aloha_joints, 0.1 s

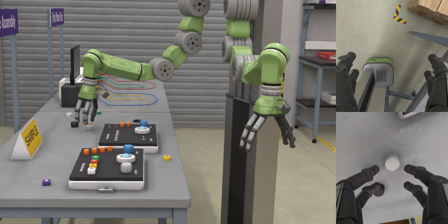R joints 0 8 27 70 133 122 85, 564 -216 48, 11 -9 -99, 62 79 0, 44, tips 19 -30 147, 18 30 147, -18 31 147, -18 -31 146. L joints 73 -9 69 49 127 140 -129, 213 616 127, 0 -1 -100, 100 -5 0, 126, tips 18 74 147, 18 -74 147, -18 -74 147, -18 74 147. Torso joints 810. Base. Camera 1051 1829 518, -38 -90 -20, -92 39 2
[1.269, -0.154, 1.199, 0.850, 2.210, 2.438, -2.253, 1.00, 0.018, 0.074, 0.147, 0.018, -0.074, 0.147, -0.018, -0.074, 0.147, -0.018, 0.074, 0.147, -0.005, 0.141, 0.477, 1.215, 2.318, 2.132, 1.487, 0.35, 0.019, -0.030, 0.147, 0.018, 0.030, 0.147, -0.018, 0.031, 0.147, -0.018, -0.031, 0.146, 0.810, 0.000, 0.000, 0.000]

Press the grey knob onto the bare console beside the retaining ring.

[1.269, -0.154, 1.199, 0.850, 2.210, 2.438, -2.253, 1.00, 0.018, 0.074, 0.147, 0.018, -0.074, 0.147, -0.018, -0.074, 0.147, -0.018, 0.074, 0.147, -0.007, 0.158, 0.433, 1.197, 2.358, 2.063, 1.532, 0.27, 0.019, -0.024, 0.147, 0.018, 0.025, 0.147, -0.018, 0.026, 0.147, -0.018, -0.026, 0.146, 0.810, 0.000, 0.000, 0.000]
